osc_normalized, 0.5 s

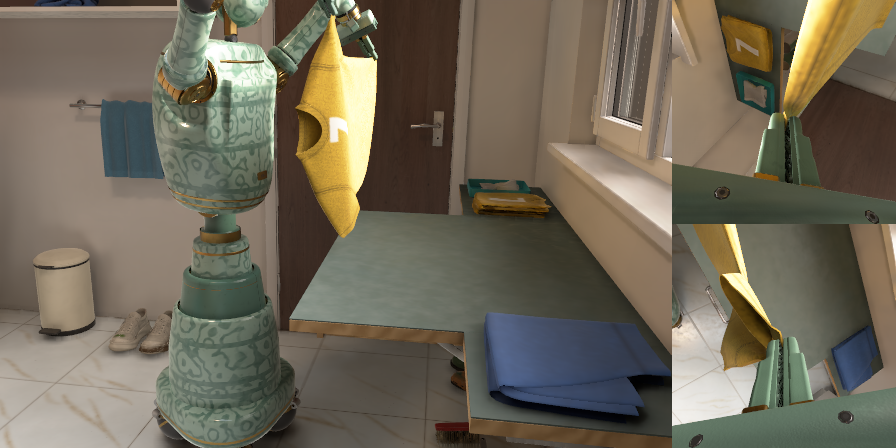R 430 -171 1400, 41 14 -90, 91 1 42, 2. L 429 167 1300, 37 47 -80, -91 0 -42, 2. Base. Camera 987 -1615 1289, -34 91 -26, 94 35 1

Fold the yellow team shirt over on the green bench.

[0.000, 0.000, 0.000, 0.000, 0.000, 0.000, 0.99, 0.000, 0.000, 0.000, 0.000, 0.000, 0.000, 1.00, -0.064, -0.661, 0.141]
